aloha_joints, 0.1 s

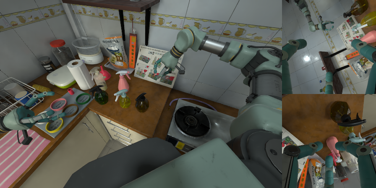R joints 88 65 -84 99 -104 84 109, 528 -319 268, 23 36 -90, 13 91 40, 30, tips 0 -23 145, 20 12 145, -20 12 145. L joints 39 62 -47 94 -40 72 67, 468 207 299, 9 -100 0, 0 0 -100, 103, tips 0 60 146, 51 -30 147, -52 -29 147. Torso joints 500. Base. Head -22 49. Camera 99 -30 673, 61 -25 -75, -38 -92 0
[0.678, 1.076, -0.823, 1.632, -0.700, 1.251, 1.161, 0.72, 0.000, 0.060, 0.146, 0.051, -0.030, 0.147, -0.052, -0.029, 0.147, 1.538, 1.135, -1.465, 1.734, -1.821, 1.465, 1.904, 0.21, 0.000, -0.023, 0.145, 0.020, 0.012, 0.145, -0.020, 0.012, 0.145, 0.500, 0.000, 0.000, 0.000, -0.390, 0.850]

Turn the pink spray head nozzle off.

[0.677, 1.077, -0.823, 1.632, -0.700, 1.251, 1.160, 0.72, 0.000, 0.060, 0.146, 0.051, -0.030, 0.147, -0.052, -0.029, 0.147, 1.311, 1.140, -1.328, 1.643, -1.560, 1.107, 1.724, 0.10, 0.000, -0.015, 0.143, 0.010, 0.006, 0.141, -0.009, 0.006, 0.141, 0.500, 0.000, 0.000, 0.000, -0.390, 0.850]
